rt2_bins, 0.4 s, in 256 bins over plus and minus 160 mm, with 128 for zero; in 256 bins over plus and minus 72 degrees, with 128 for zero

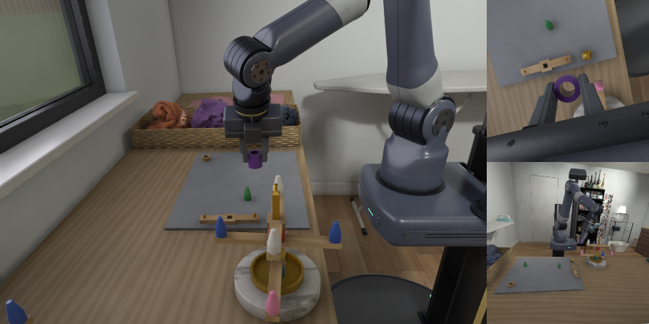R 451 124 218, 0 -34 -94, -100 -2 0, 31. Camera 422 775 524, 8 -89 -44, -100 -6 -5

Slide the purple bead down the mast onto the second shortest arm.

0 126 198 155 127 128 127 209
